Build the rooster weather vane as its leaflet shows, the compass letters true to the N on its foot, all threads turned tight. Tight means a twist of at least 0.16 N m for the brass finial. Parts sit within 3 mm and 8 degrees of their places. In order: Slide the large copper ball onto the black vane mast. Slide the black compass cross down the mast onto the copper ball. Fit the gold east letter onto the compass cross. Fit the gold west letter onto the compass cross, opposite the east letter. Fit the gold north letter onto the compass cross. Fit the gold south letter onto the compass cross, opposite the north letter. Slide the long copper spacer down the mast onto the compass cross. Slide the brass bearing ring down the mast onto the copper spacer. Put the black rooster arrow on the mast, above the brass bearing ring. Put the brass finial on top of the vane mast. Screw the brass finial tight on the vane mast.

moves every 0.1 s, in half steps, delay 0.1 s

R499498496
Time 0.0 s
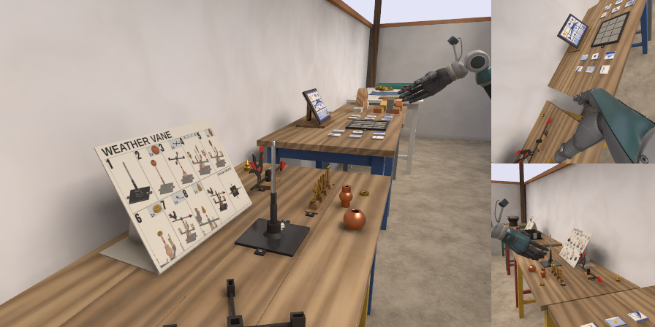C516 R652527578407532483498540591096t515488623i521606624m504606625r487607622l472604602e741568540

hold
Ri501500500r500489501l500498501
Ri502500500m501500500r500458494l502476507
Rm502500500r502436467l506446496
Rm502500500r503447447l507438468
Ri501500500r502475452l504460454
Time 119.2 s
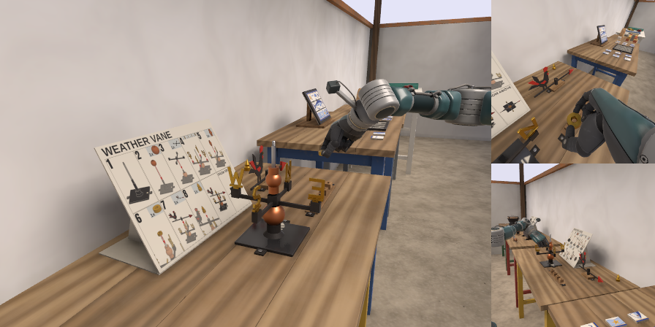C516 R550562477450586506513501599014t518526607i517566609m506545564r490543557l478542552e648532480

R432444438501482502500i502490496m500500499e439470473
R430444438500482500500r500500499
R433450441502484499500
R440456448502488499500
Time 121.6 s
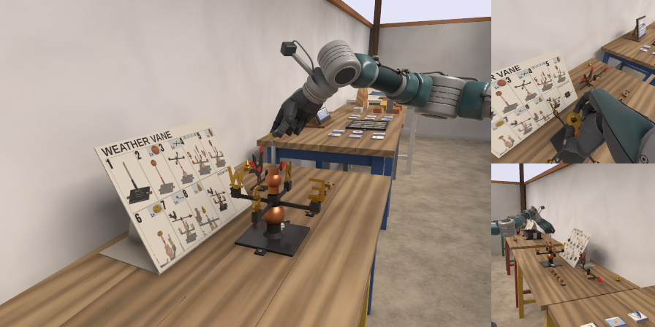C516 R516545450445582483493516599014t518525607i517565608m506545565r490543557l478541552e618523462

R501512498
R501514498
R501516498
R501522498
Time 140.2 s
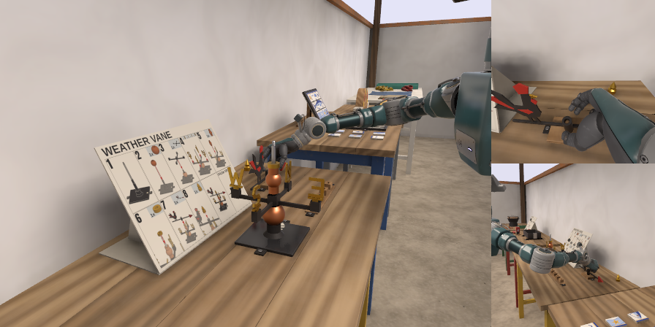C516 R521594552461574446419500559041t515519624i523575625m506575625r490540566l478539559e642547573

R498506491
hold
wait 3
Rt500505500i500496500m500495500
hold
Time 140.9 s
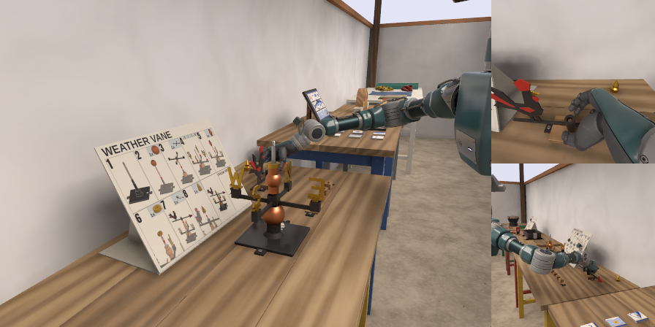C516 R521596551461574446419500559041t515519624i523575625m506575625r491540566l479539559e640549572

Rt500505500i500496500m500495500
Rt500504500i500496500m500495500
Rt500504500i500496500m500495500
Rt500504500i500496500m500495500
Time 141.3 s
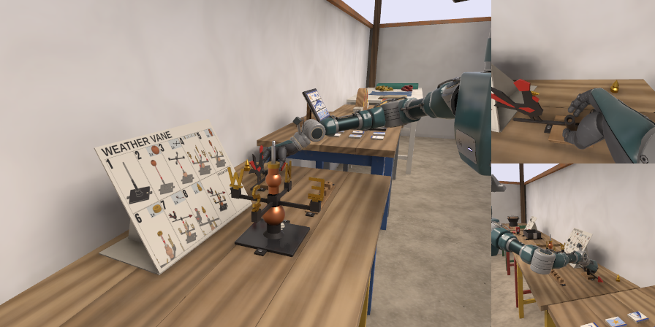C516 R521596551461574446419500559030t515524624i523570625m506569625r491540566l479539559e640549572

Rt500504500i500496500m500495500
Rt500504500i500496500m500495500
Rt500505500i500496500m500495500
Ri500496500m500495500
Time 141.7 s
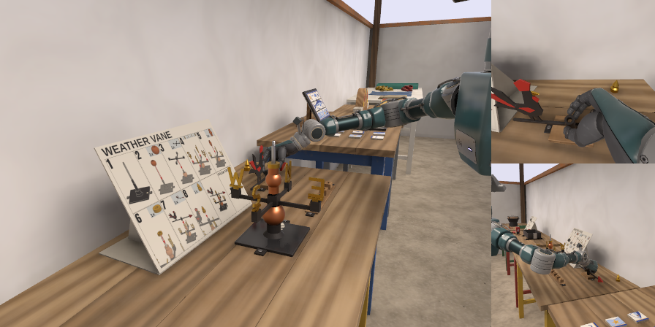C516 R521596551461574446419500559020t515529625i523565625m506563625r491540566l479539559e640549572

Rt500499500i500496500m500501500
R501500496i500495500m500501499
Rt501512497i499496499m500494498r500500499l500500499
Rt502523493i499492497m499489496r500500497l501500497
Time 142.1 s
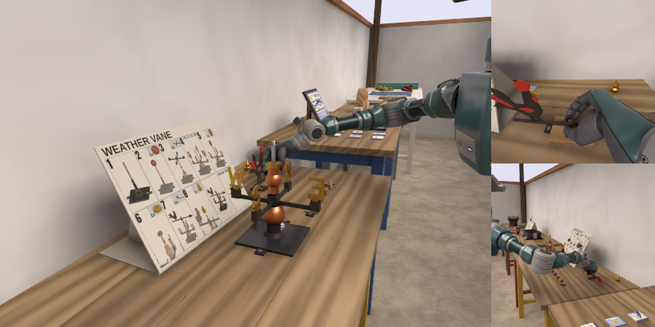C516 R520596551461574446419500559018t515528625i524561626m506563625r491540566l479539559e640549572

Rt501519494i499494497m500490497
Rt501519494i499492497m500490496r499500497
R501494498t501520493i498491496r499500497l501500497
R501484498i498491497
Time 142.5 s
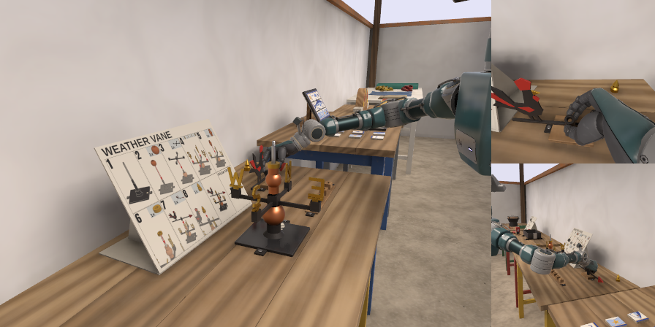C516 R521596551461574446419500559015t516531624i524562625m507561625r490540563l479539557e640549572

R501472498r500500497
R501460496t503523492i499490497m499488495r500501497l500500498
R503456497t503525491i498488496m499486494
R503454497t504527489i498487495m499485493r500501497l500501498
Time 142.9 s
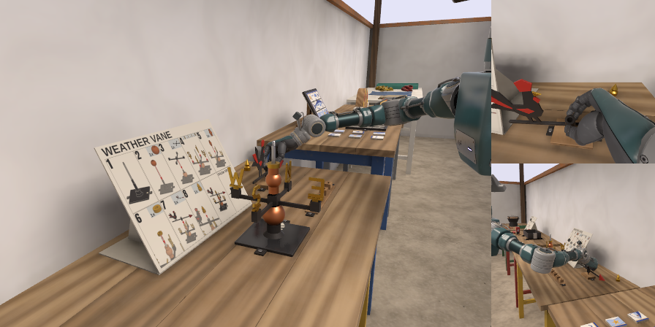C516 R521590551461575446419500559014t515532624i524561625m507561626r490541559l479539554e641547572

R501454498
R501452498t504528489r500501498
R502454492t504527489l500501499
R503462482e497482503
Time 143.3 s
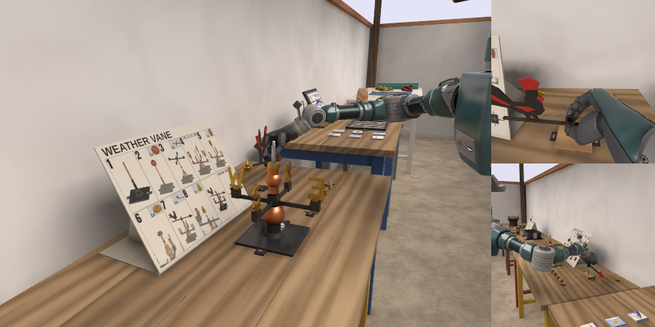C516 R520581551461574446419500559014t515532624i524561625m507561625r490542557l479540552e641545573

R502464463e489486501
R500458442502500499500i498488496r500501499l500501499
R501450423504502499500
R500442411504502499500
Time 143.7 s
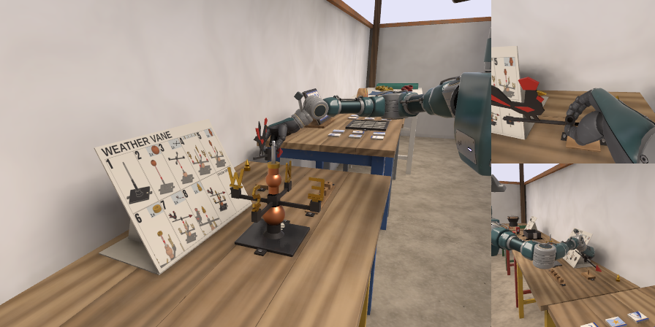C516 R520572542461575447419500559014t515532624i524561625m507561625r490542556l478541551e640542573

R502442405502502499500
R500442402502502499500
R500444402504502499500m498484492
R503446401504502499500
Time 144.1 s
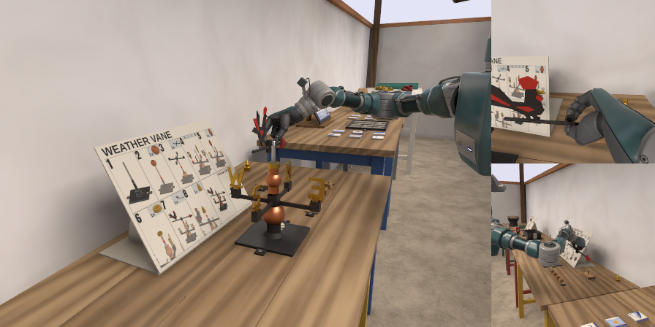C516 R520561522461577449420500560014t515532624i524561625m507561625r490543556l478542550e630542571

R503446401504502499500e428482474
R505444402504502499500
R505444402504500499500
R505446402504500499500
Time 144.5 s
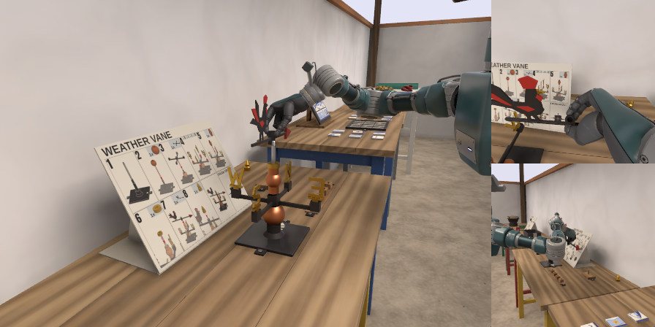C516 R520549500461579452421499562013t515532624i524561625m507561625r490543556l478542550e615539565

R505448402502502499500
R505450400502502499500e421466440
R502452405502502499500e428458438
R502456413502500499500e438462439
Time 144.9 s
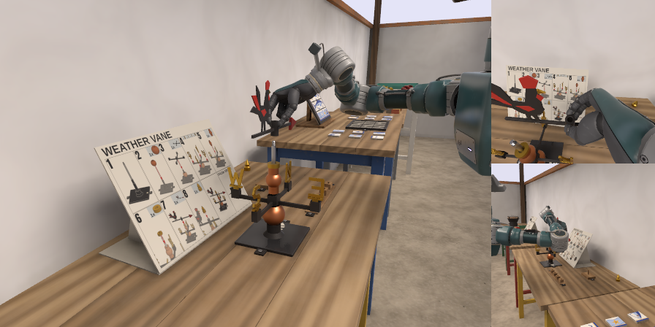C516 R520539479462580454422498562013t515532624i524561625m507561625r490543556l478542550e597533554

R501466430502500501500e450472449
R500476450e467480462
R500484471
R501492488500500500500
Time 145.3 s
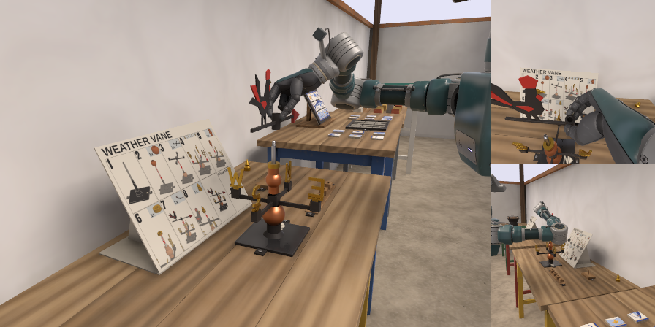C516 R520532466462581455422498563013t515532624i524561625m507561625r490543556l478542550e586527542

hold
hold
hold
hold
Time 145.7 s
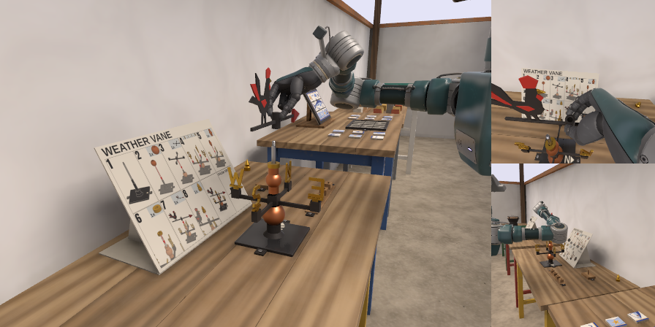C516 R520532465462581455422498563013t515532624i524561625m507561625r490543556l478542550e585526541

hold
hold
R499498483
R497498468502498499500
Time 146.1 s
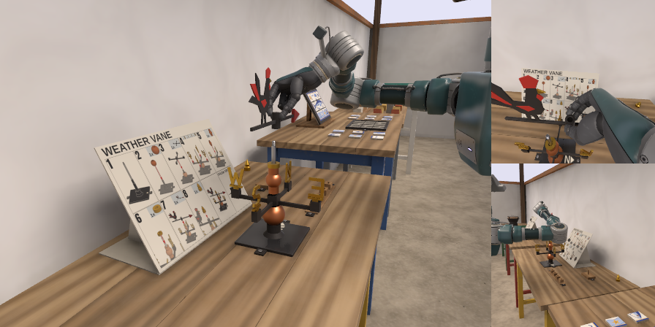C516 R520532465462581455422498563013t515532624i524561625m507561625r490543556l478542550e585526541

R495498459
R495498459502496499500
R495500459502496499500
R496504462502496499500
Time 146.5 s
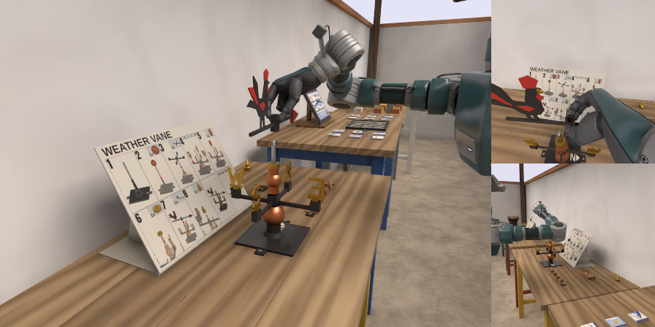C516 R518532457464582456421498561013t515532624i524561625m507561625r490543556l478542550e581525535

R497512466
R498518477502498501500
R499518487t505526489m499484491
R502514494e501504502
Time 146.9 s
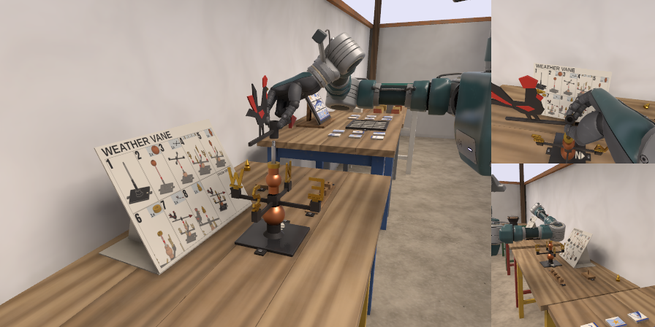C516 R517536451465583456419498559013t515532624i524561625m507561625r490543556l478542550e578525530

R503514497
R502514499
R503520497
R503524497
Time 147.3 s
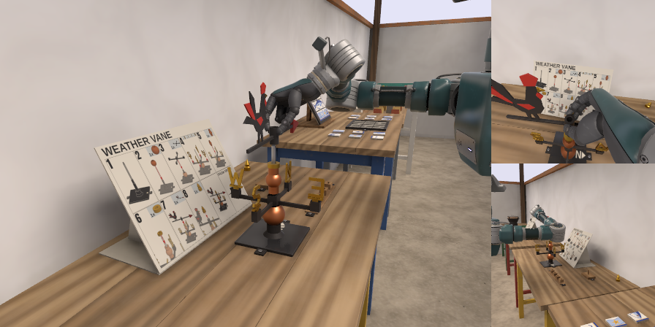C516 R517539451465583456419497559014t517532624i524561625m508560625r490543556l478542550e578527530

R503536497
R503546497t502527490
R503536497
R503524497
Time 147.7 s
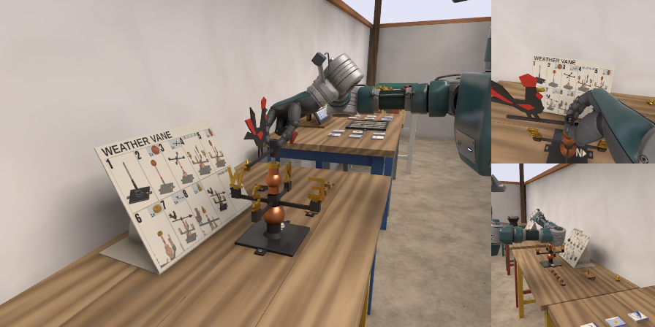C516 R517547451465583456420497559014t517532624i524561625m508561625r490543556l478542550e579532531

R503516497
R503512497
hold
hold
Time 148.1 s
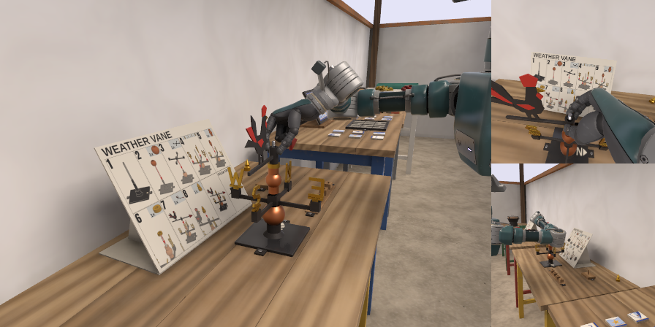C516 R517551451465583456420497559014t517532624i524562625m508561625r490543556l478542550e579534532

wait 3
Rt501514496i499494498m498491496
R504496499t500501500i500499500m500499500
R509486505t500499500i500501500m500501500e505490512
R514472510t500498500i500501500m501502500e506482514
